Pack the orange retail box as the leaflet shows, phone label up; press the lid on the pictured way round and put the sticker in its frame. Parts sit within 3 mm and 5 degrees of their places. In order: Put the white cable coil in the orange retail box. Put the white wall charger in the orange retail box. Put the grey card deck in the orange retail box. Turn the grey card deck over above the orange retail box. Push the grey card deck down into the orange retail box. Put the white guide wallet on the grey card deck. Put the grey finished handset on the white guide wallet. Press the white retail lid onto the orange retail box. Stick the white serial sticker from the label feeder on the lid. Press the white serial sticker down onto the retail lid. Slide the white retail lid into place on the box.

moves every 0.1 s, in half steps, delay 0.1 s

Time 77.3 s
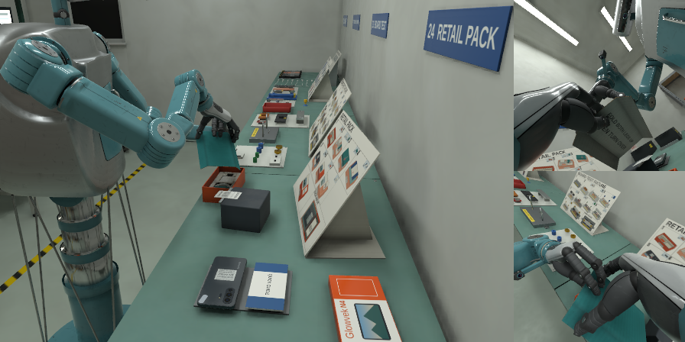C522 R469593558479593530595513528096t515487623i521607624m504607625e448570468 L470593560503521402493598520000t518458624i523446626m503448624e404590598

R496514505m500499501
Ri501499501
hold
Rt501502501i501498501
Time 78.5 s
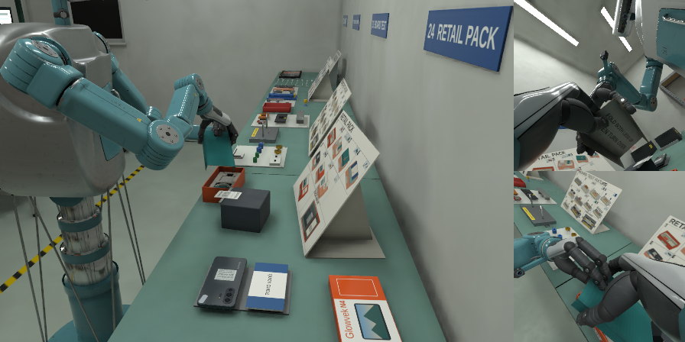C522 R469596559479593530595513528087t517499624i521604625m504597626e447572468 L470592560503521402493598520000t515457624i517446625m504447624e404590598

hold
Lt499476489i497517492
hold
hold
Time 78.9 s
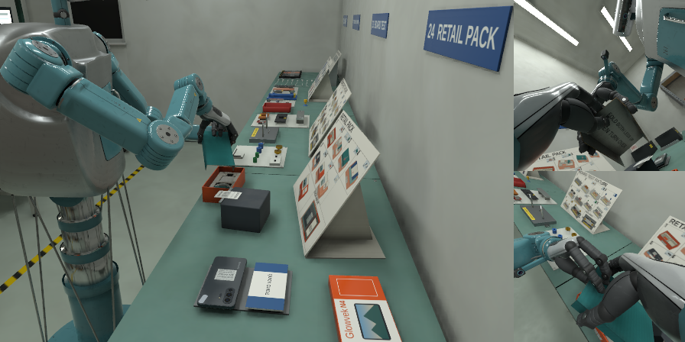C522 R469596559479593530595513528086t517498624i521601625m504597626e447572468 L470592560504521402493598520000t518458624i524447626m504448624e404590598

Rt499496500i500495501m501497499
Rt499494500m501495498
Rt499493499i500496500
Rt499498500m501494498
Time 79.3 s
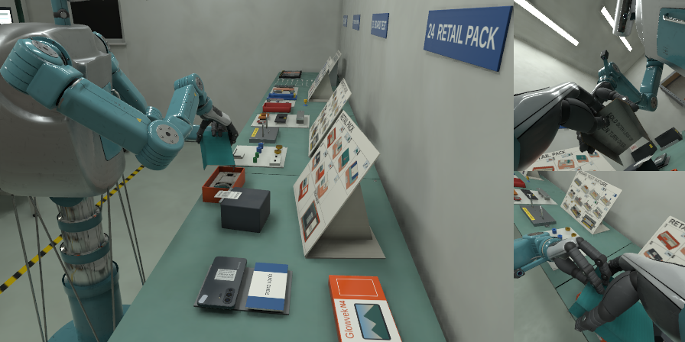C522 R469596559479593530595513527091t516491623i521598626m504596625e447572468 L470592560503521402493598520000t518458624i525447626m504447624e404591598

Rt500505501m501494499
Rt501512501i500498500m500494500
Lt497476489
hold
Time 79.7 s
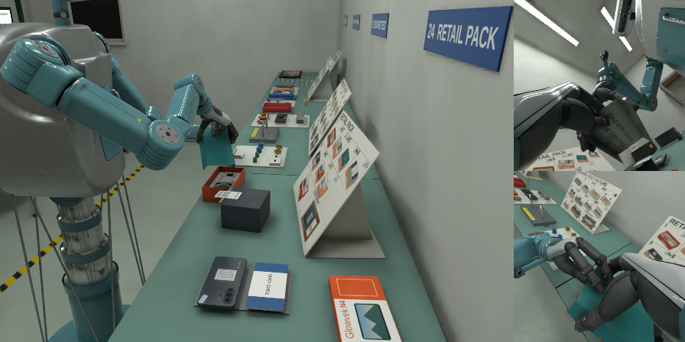C522 R469596559479593530595513528087t516494624i521597625m504593624e447572468 L470592560504521402493598520000t518458624i525447626m504447624e404590598

Rt499500500m500503502
Rt499497500
Rt499495500m500503503
Rt499497500m500501502
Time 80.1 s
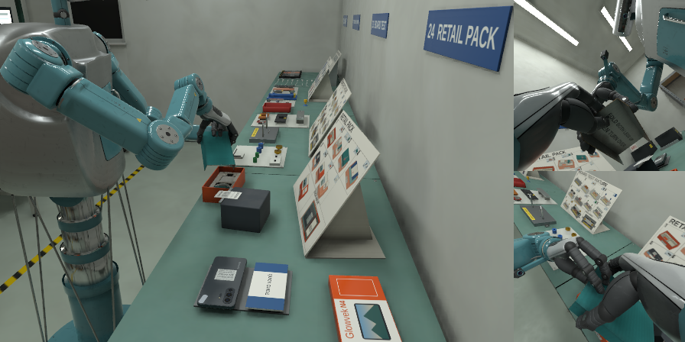C522 R469596559479593530595513528089t516494623i521597625m504597626e447572468 L470592560504521402493598520000t517458624i525447626m504447624e404590598

Rt499501501m500498501
Rt500506501m500495499
R500500494e504494493
R502502489
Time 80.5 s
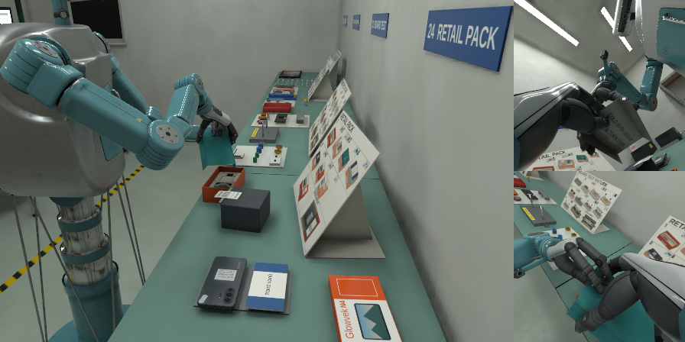C522 R469596559479593530595513528090t515492624i521597625m504596627e447572468 L470593560504521402493598520000t517458624i524447625m504447625e404590598

R503504481500500497500t501506500m500498498
R504504477500502497500t500508500m500498497
R504504477500502497500t500510500 Lm501508496
R504504477500502497500m500497498
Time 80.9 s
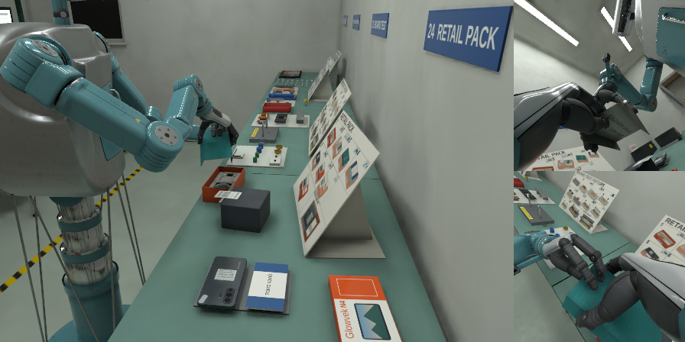C522 R469596555480593531596511527084t517498624i522598625m504595624e447571465 L470593560504521402493598520000t516458624i524449625m504445625e404590598

R503504484t498503500m500498500
Rt496498500m500498503
hold
R501500498t496495500m500501502
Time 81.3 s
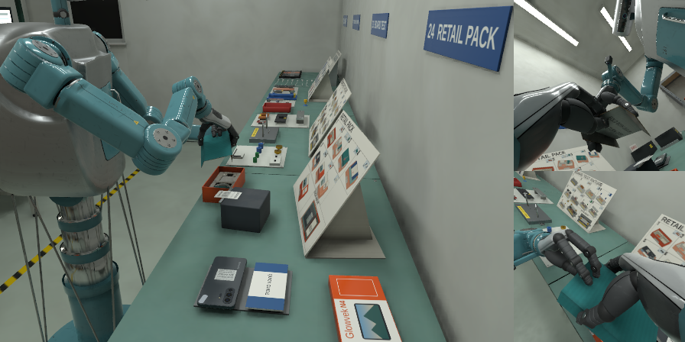C522 R470597553481593531596510526083t517498624i522598625m504593625e447572462 L470593560504521402493598520000t515458625i524450625m505445625e404590598

Rt497494500m500502500
Rt497494499
hold
Rt500502500 Lt500475488m500510494
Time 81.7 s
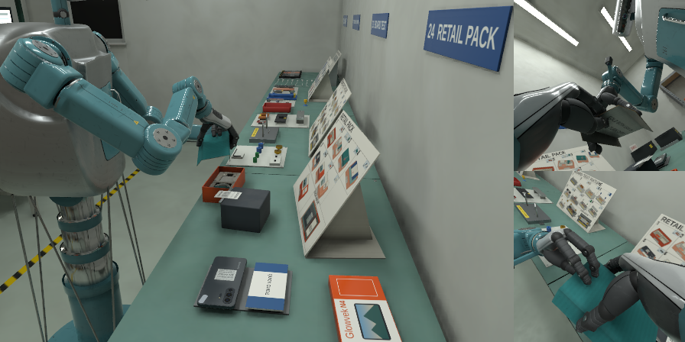C522 R470597553481593531596510526090t513491623i522598625m504595626e447572462 L470592560503521402493598520000t515458625i524450625m505445625e404590598

Rt501504501
Ri500501500m500502500
Rt498490497i501512497m500516498
Rt498489497i502519494m500519497
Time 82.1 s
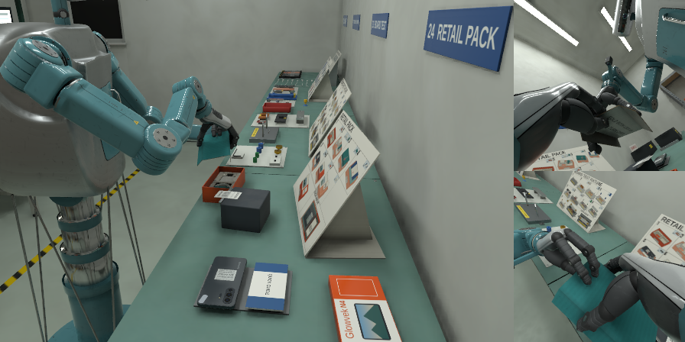C522 R470597553481593531596510526090t514493624i522599625m504596626e447572462 L470592560503521402493598520000t515458624i524450625m505445625e404590598

Rt498488496i502518493m500517497 Lt501475489m500510495
Rt499493497i502517491m500511498
Rt500497499m500507500
Rt500499500i500502499m500506500
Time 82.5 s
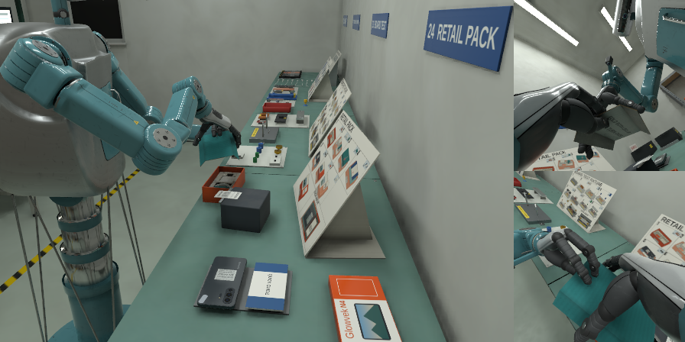C522 R470597553482593531596510526096t511480620i524622616m504617623e447572462 L470592560504521402493598520000t515459625i524450625m505445625e404590598

Rt500501501i499496503
Ri498494504
hold
Ri499497502
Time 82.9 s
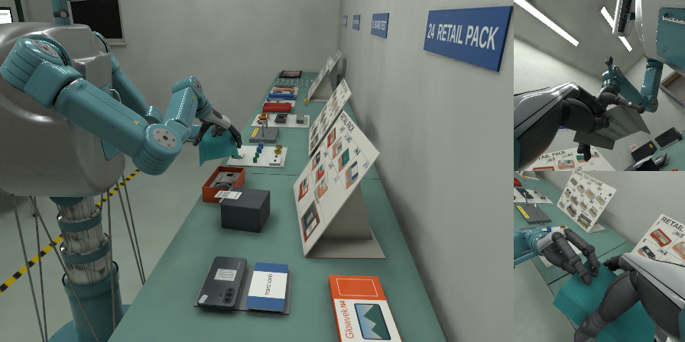C522 R470597553482593531596510526096t511481620i523621617m504622623e447572462 L470592560504521402493598520000t515459625i524450625m505445625e404590598

Ri499496502 Lt502475488
Ri499495503
hold
hold
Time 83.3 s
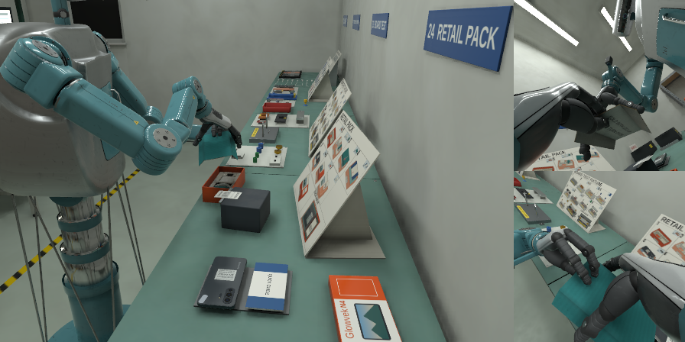C522 R470597553482593531596510526096t511481620i522617619m504622623e447572462 L470592560503521402493598520000t516458624i524449625m505445625e404590598

Ri501499501
Ri501501499
Ri502504498
Ri502507496
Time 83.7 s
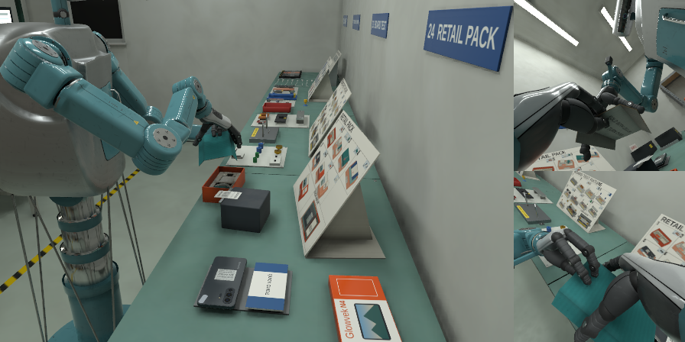C522 R470597553482593531596510526096t511481620i523616620m504622623e447572462 L470592560503521402493598520000t516458624i524449625m505445625e404590598

Ri501507496
Ri500503498 Lt502475488i495515492
Ri499499501
Ri499497501
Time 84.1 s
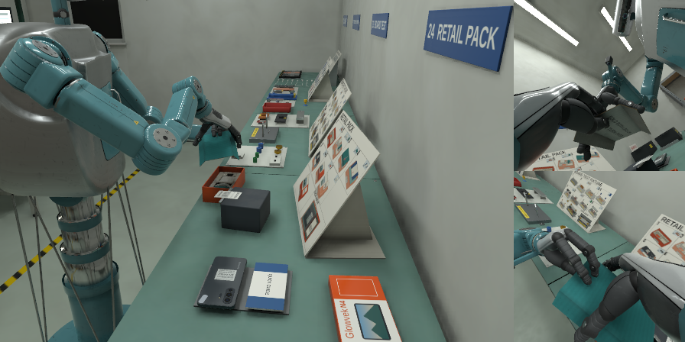C522 R470597553482593531596510526096t511481620i524621617m504622623e447572462 L470592560504521402493598520000t516459624i525450624m505445625e404590598

R501500498498502493500i498497502
R501498498493508484500i498496502
R500496500490512475500i499498501
R499494502488512474500i501500500
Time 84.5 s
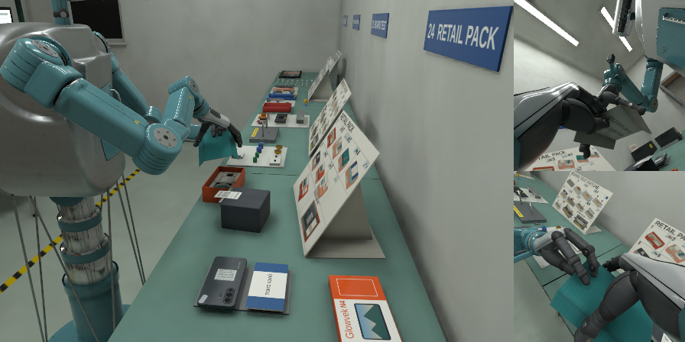C522 R470597552490595528597503523096t511481620i522617619m504622623e447572462 L470592560504521402493598520000t516459624i525450624m505445625e404590598

R497496500488512474500i501502499 Lt503474488i494515492
R496496499488512474500
R496498499492508482500
R497498500497504492500
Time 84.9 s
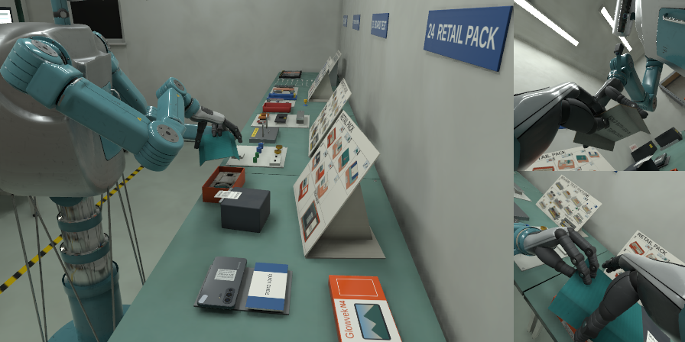C522 R471596552511597520598486514096t511481620i523618618m504622623e446572467 L470592560504521402493598520000t516459624i523449624m505446624e404590598

Li497515493
hold
hold
R500502500499498504500 Li501514494m500507497
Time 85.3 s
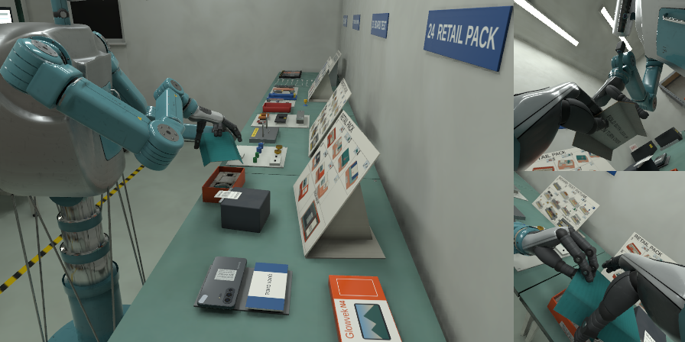C522 R471595552513597520598484513096t511481620i523618618m504622623e446572468 L470592560504521402493598520000t514458624i517448625m505447624e404590598

R502502501501496508500
R503500503501496508500
hold
hold
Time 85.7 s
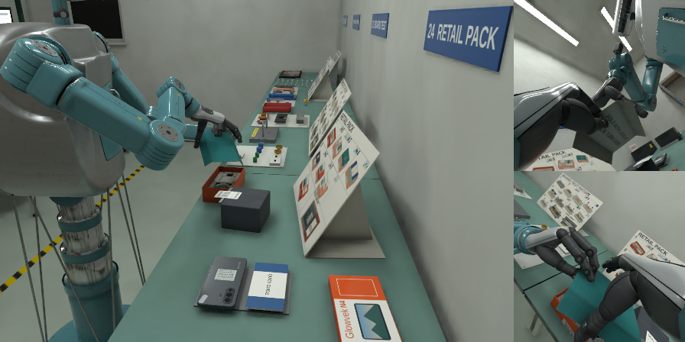C522 R471596552508598520598489516096t511481620i523618618m504622623e446572468 L470592560504521402493598520000t514458624i517447625m505448624e404590598

R500502500500498503500t499501500
R503502500502492513500t499502501e508494488
R506502500503486521500t500501500
R510502501505482525500t501500500 Li503516493
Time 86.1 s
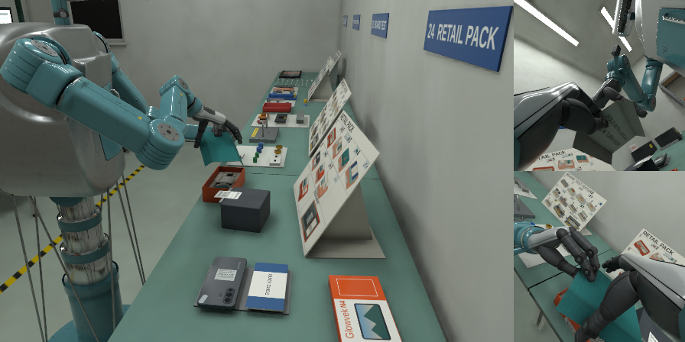C522 R471596552501598521598495520096t511482620i523618618m504622623e447571467 L470592560504521402493598520000t514458624i517447625m505448624e404590598

R510500501506484524500t500499500
R508500499504490514500
hold
R500500500502500501500t501500500
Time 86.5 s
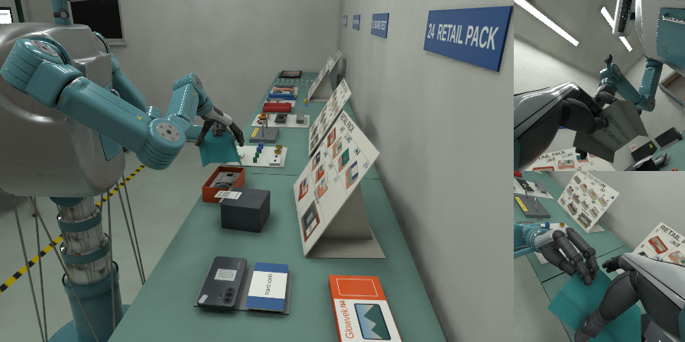C522 R472596553486596523595507529096t511481620i523618618m504622623e448570464 L470592560504521402493598520000t515458624i520447625m505447624e404590598

hold
hold
R497500500501504496500
R496502499504508493500
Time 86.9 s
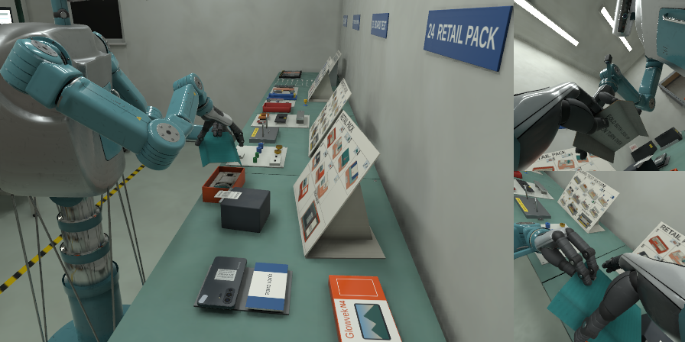C522 R472596553486596523596507528096t512481620i523618618m504622623e448570464 L470592560504521402493598520000t515458624i520447625m505447624e404590598

R496502499504506495500
hold
hold
Rt500502501i499492504m500492502
Rt502512505i499483507m500483505
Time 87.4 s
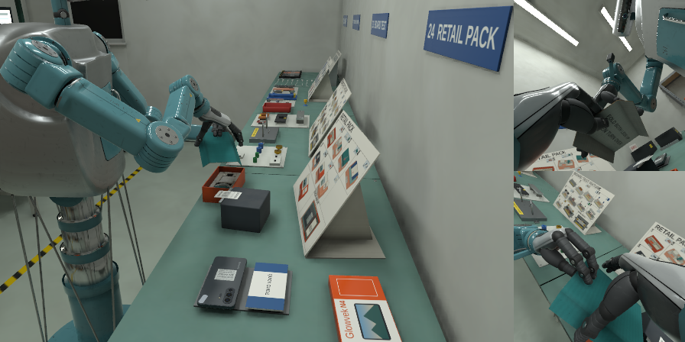C522 R471596553490596526597504525096t512481620i523618618m504622623e447571464 L470592560504521402493598520000t515458624i520447625m505447624e404590598

Rt503515504m500480505
Rt503515503m500484502
Rt502511501i500492502m500488501
Rt500511499m500488500
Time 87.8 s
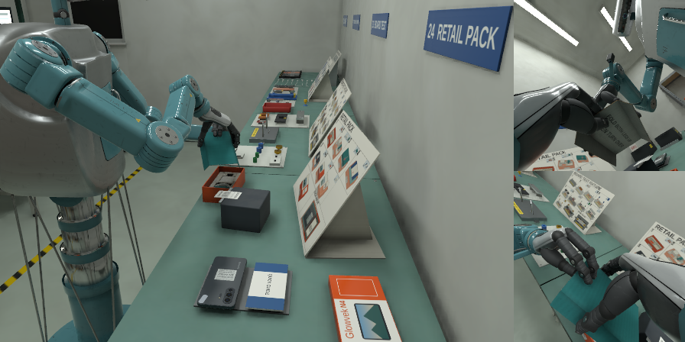C522 R471596553489596526597504525096t514492623i522603625m504603627e447571464 L470592560504521402493598520000t515458624i520447625m505447624e404590598

Rt499509499m500486499
Ri500497500m500487499
Rt499506500i499499499m500489498
Rm501491498
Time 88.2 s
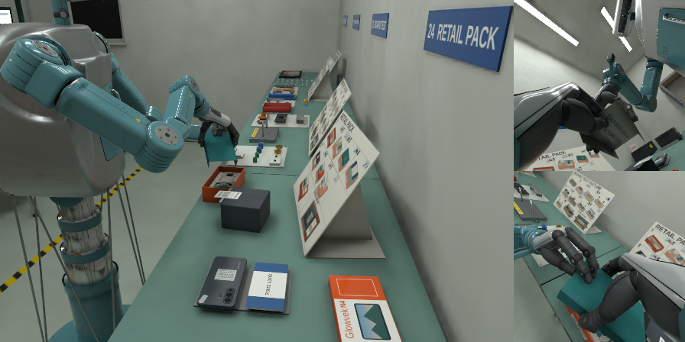C522 R471596553489596526597504525083t513499623i522599626m504593627e447571464 L470592560504521402493598520000t515458624i520447625m505447624e404590598

hold
Rm501503499
Rm501507499
Rm500509499 Lt502481492i500513494m500505497
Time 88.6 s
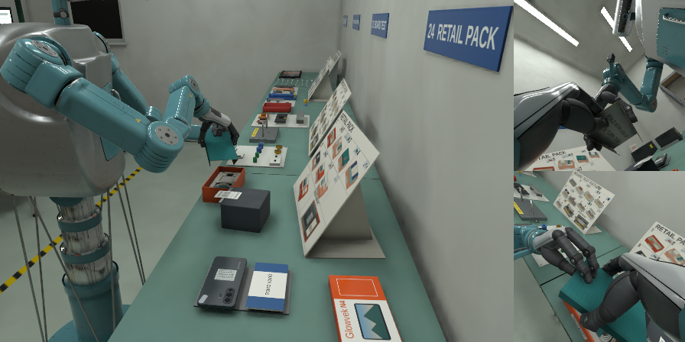C522 R471597553489596526597504525079t513500623i521599625m504590625e447571463 L470592560504521402493598520000t515458624i520447625m505447624e404590598

Lt501493498i500504498m500502499
Rm500498500 Lt500501500i500499500m500499500
Ri500499499m500491501 Lt500501500i499499500m500499500
Lt500502500i499498500m500498500
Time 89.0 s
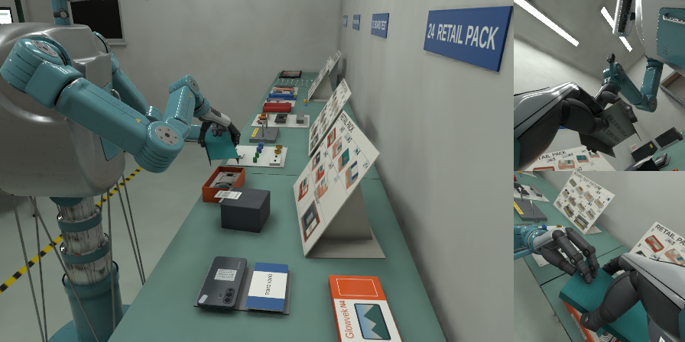C522 R471596553490596526597504525084t512501623i521599624m504599624e447571463 L470592560504521402493598520000t515459624i521446625m505446624e404590598

Lt500502500i499498500m500498500
Rm500495500 Lt500506500i500494500m500494501
Rt500503500 Lt500511500i500489500m500489501
Li501491500
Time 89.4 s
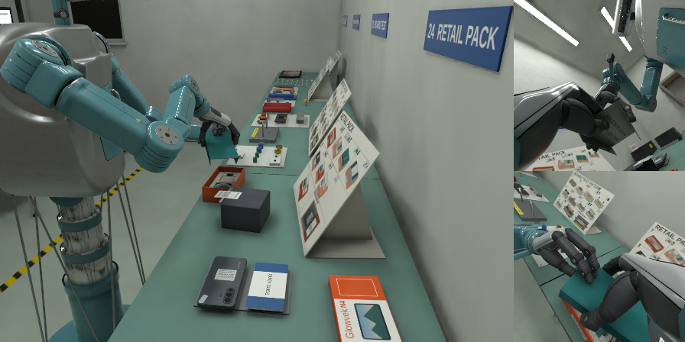C522 R471596553490596526597504525081t513501623i521598623m504595625e447571464 L470592560503521402493598520004t515462624i520443625m505443625e404590598

Lm499495500
Rt499502500
Ri500499499
L499498504
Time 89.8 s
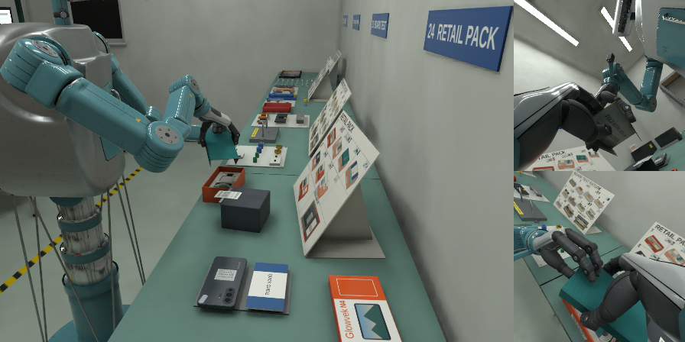C522 R471596553490596526597504525080t513501623i521599623m504594625e447571464 L470592560504521402493598520022t515471624i521434625m504434625e404590598

L495494525
L490488549
L486484562503498503500
L487482565508494507500
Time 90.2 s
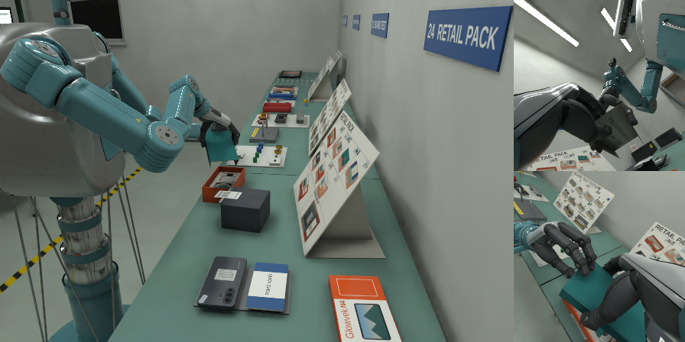C522 R471596553489596526597504525080t513501623i521598622m504594625e447571464 L469591565504521402493598520022t515472624i521434625m504434625e403590601

L491480563518488516500
L495476561527480523500
L496472563535470530500
L497470566538464535500
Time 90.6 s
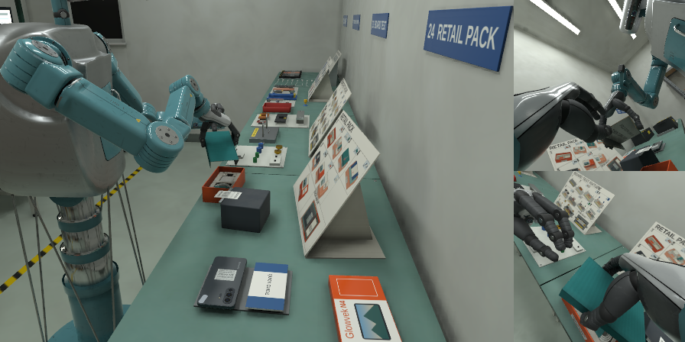C522 R471596553489596526597504525080t513501623i521598622m504594625e447571464 L467587579509534406480593532022t515472624i521434625m504434625e395589611

L497472568539458534500e422470575
L498476570538454530500e422460573
L497482568535450527500e423458563
L497484568533446523500
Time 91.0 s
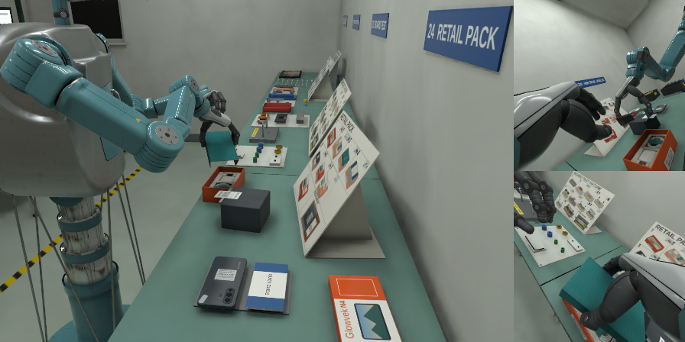C522 R471596553489596526597504525080t513501623i521598622m504594625e447571464 L467583595523563426446572545022t515472624i521434625m504434625e378583626

L497488568531444516500
L497490568529442512500
L495494567526440507500
L496496563524440502500e445482503
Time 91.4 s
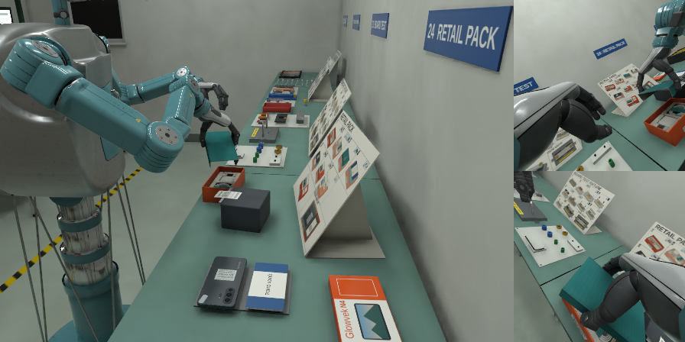C522 R471596553489596526597504525080t513501623i521598622m504594625e447571464 L466581611537582456421553531022t515472624i521434625m504434625e362573636

L499498557520444498500e462510483
L500500552516450493500
L498506554515450489500
L497510558515446486500
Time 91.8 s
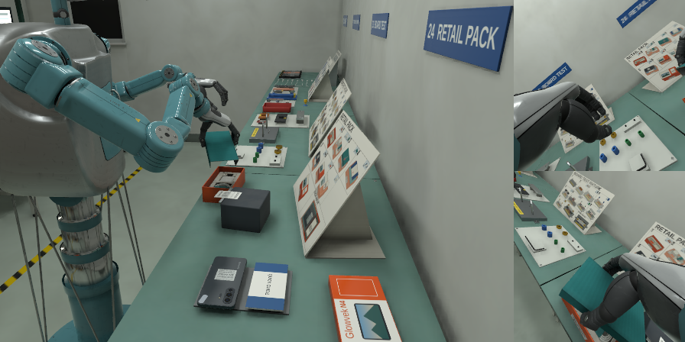C522 R471596553489596526597504525080t513501623i521598622m504594625e447571464 L466580624550586487414551504022t515472624i521434625m504434625e353574634

L498514564514440480500
L498518567514440475500
L499520560514446475500
L501518548511456478500
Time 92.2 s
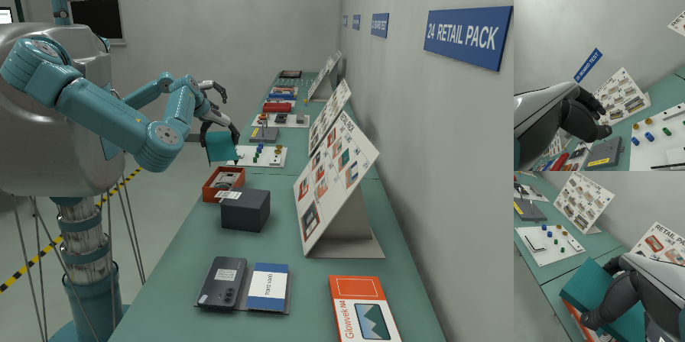C522 R471596553489596526597504525080t513501623i521598622m504594625e447571464 L465582639561577519427564476022t515472624i521434625m504434625e353590614

L502512525506474487500
L501508508503490497500
hold
hold
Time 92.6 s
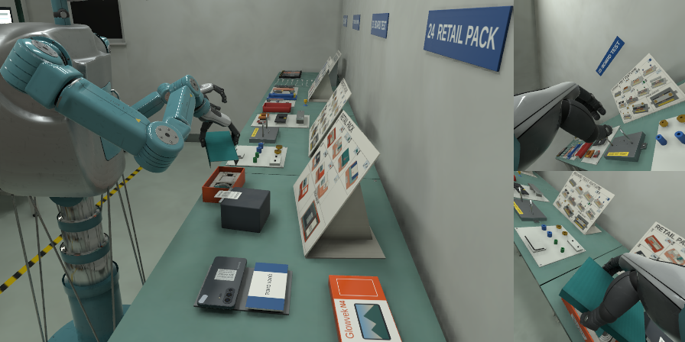C522 R471596553489596526597504525080t513501623i521598622m504594625e447571464 L465584646563569536440572466022t515472624i521434625m504434625e359598598

hold
hold
L501502498
hold
hold
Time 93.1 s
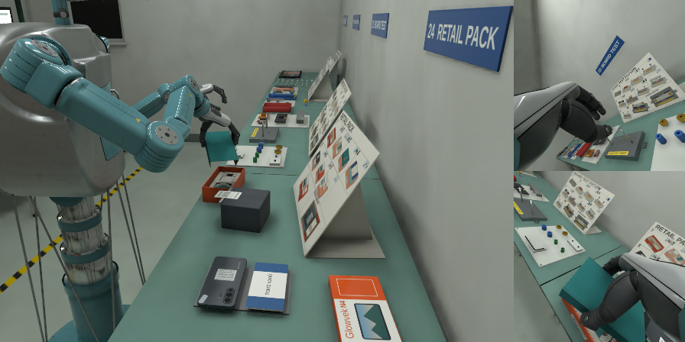C522 R471596553490596526597504525080t513501623i521598622m504594625e447571464 L465584646562569536440572466022t515472624i521434625m504434625e359598597

hold
R506520500491516498500
R511540502481530497500
R515552507477536499500
R516554509476538498500e496486563
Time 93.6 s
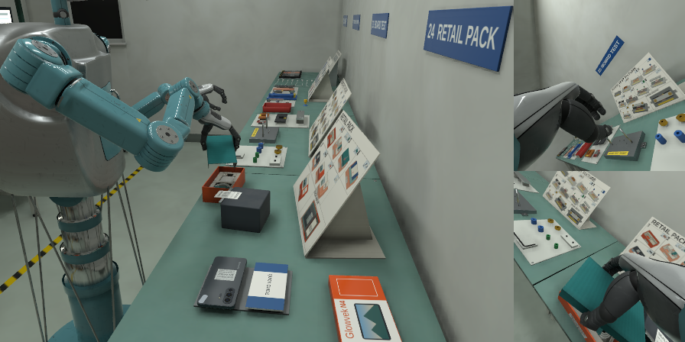C522 R473601552493598520599504514080t513501623i521598622m504594625e446572468 L465584646562569536440572466022t515472624i521434625m504434625e359598597

R515552505476538498500e506472561
R514544502479534497500e507468556
R509526502489520498500e501480535
hold
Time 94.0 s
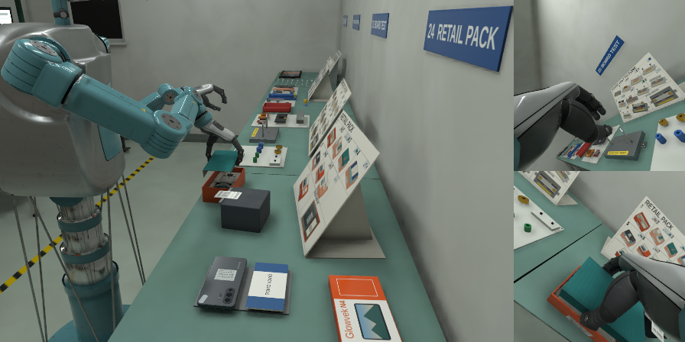C522 R476612553498600504599503486080t513501623i521598622m504594625e446567481 L465585646562569536440572466022t515472624i521434625m504434625e359598597

R500500500500500500500
hold
hold
R505504497510500495500e508500481
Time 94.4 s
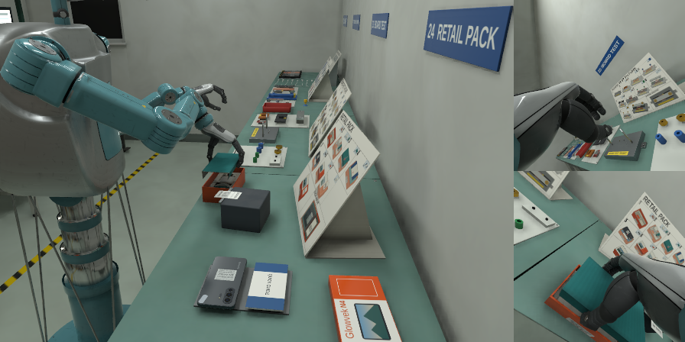C522 R477613553498600503599502483080t513501623i521598622m504594625e446566483 L466584646562569536440572466022t515472624i521434625m504434625e359598597

R508510494518500492500e514500465
R507514495515500495500e511498472
R501516498e506496490
R500516500e504494498
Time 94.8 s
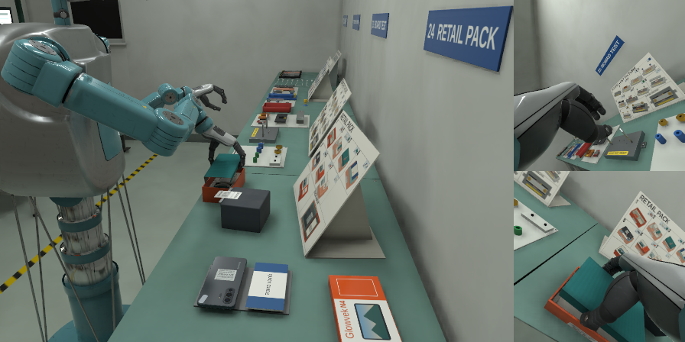C522 R478615553502599512599500484080t513501623i521598622m504594625e448566478 L466584646562569536440572466022t515472624i521434625m504434625e359598597

R500518500e503496500
R501518498e500498503
R500516500
hold
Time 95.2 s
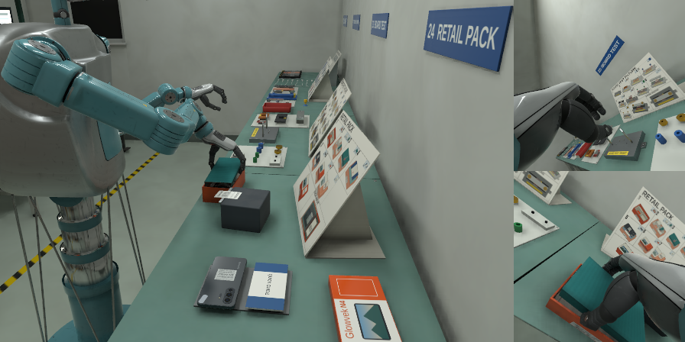C522 R478619553502599512599500483080t513501623i521598622m504594625e449565478 L466584646562569536440572466022t515472624i521434625m504434625e359598597

R499506502500500500500
R500504500
hold
Rm500497500
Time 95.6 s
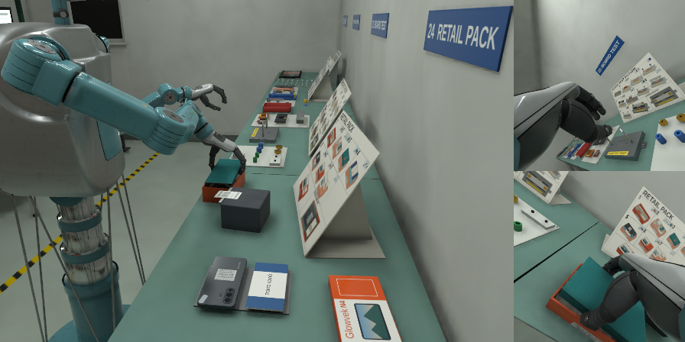C522 R478619553503599512599499483080t513501623i521598622m504594625e448566478 L465584646562569536440572466022t515472624i521434625m504434625e359598597

Rt500501500m500499500
Rt500499500i500501500m500501500
Rt500498500i500502500m500501500
Rt500498500i500503500m500502500
